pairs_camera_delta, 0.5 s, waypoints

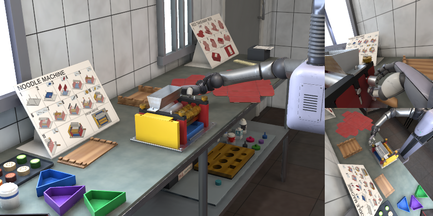R 66 -28 1875, -48 73 -50, -86 -27 43, 30, tips 13 18 105, 20 61 105, 5 61 106, -8 34 54. Base. Camera 714, -3 -94 -35

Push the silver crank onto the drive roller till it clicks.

position x=+20 y=-62 z=+11 grip=-1 thumb thumb_x=+0 thumb_y=+0 thumb_z=+0 index index_x=+0 index_y=-1 index_z=+0 middle middle_x=+0 middle_y=+0 middle_z=+0 ring ring_x=+0 ring_y=+0 ring_z=+1 | base forward=+0 left=+0 turn_left=+0.0
